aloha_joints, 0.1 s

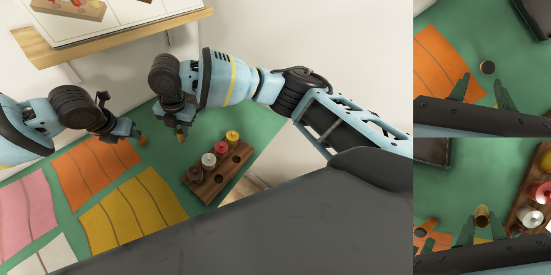R joints 110 17 -79 93 81 -98 110, 503 -33 102, 0 0 -100, -58 -82 0, 29. L joints 117 39 -94 105 73 -72 48, 558 142 80, 29 -12 -95, -37 -93 0, 49. Torso joints 368. Base. Head -19 54. Camera 197 -23 480, 55 -19 -81, -32 -95 0
[2.050, 0.673, -1.642, 1.835, 1.280, -1.264, 0.837, 0.44, 1.923, 0.291, -1.382, 1.624, 1.417, -1.716, 1.924, 0.26, 0.368, 0.000, 0.000, 0.000, -0.330, 0.948]

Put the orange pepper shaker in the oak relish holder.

[2.049, 0.670, -1.642, 1.833, 1.278, -1.263, 0.838, 0.44, 1.954, 0.338, -1.349, 1.740, 1.476, -1.765, 1.995, 0.21, 0.369, 0.000, 0.000, 0.000, -0.330, 0.948]
